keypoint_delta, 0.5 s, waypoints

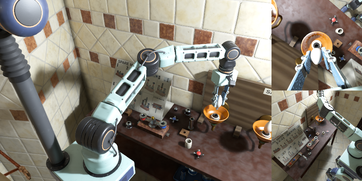R 373 729 835, 0 100 -1, -95 0 -30, 33. Camera 991, -4 61 79, 100 6 0

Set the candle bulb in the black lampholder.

R500532502496500499504500501
